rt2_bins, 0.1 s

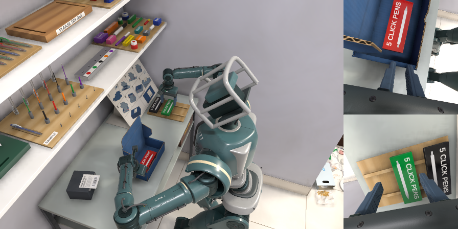R 457 -416 844, 0 1 -100, 100 0 0, 74. L 400 117 831, 0 -44 -90, -100 1 0, 21. Base. Camera -53 819 1984, 27 -68 -68, -93 -36 -1

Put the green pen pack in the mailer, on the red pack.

0 130 123 127 128 128 128 84 128 128 128 128 128 128 208 128 128 128
